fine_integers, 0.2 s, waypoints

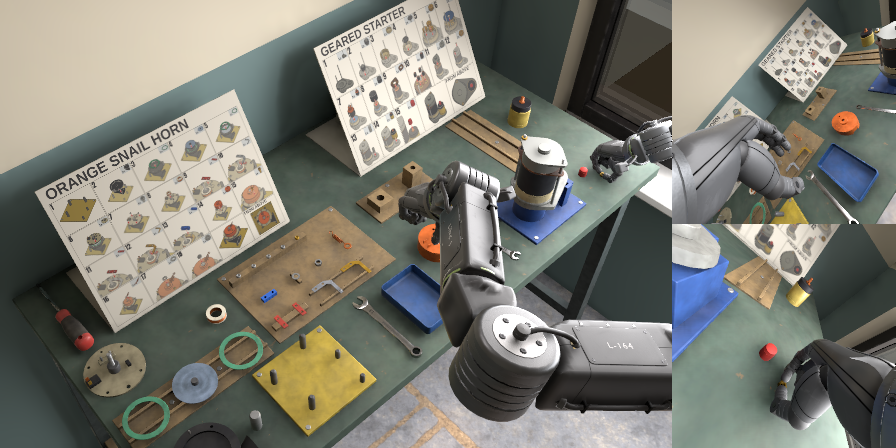R 540 -359 -3, 1 0 -100, 96 -28 1, 1, tips 15 29 90, 16 47 91, 6 37 54, -8 34 49, -18 33 45. L 532 238 272, 0 0 -100, -97 26 0, 37, tips 13 -14 105, 20 -64 105, 6 -64 106, -8 -34 55, -18 -32 50. Base. Camera 23 863 1164, 51 -43 -74, -66 -75 -1
53953,-35945,-336,25064,18867,111,51,1459,2887,8979,1596,4743,9071,565,3654,5449,-800,3402,4935,-1765,3339,4459,53181,23796,27214,19122,-24916,-1,3660,1291,-1444,10457,1956,-6366,10539,558,-6364,10555,-821,-3379,5538,-1819,-3238,4999,0,0,0

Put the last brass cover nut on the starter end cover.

53846,-36030,41,25090,18869,59,0,1675,4274,8247,1816,3452,8326,565,3755,5271,-800,3502,4752,-1732,3345,4433,53205,23779,27204,19125,-24920,-7,3655,1358,-1452,10458,1952,-6360,10541,556,-6369,10552,-824,-3390,5492,-1783,-3244,4935,16,-7,0
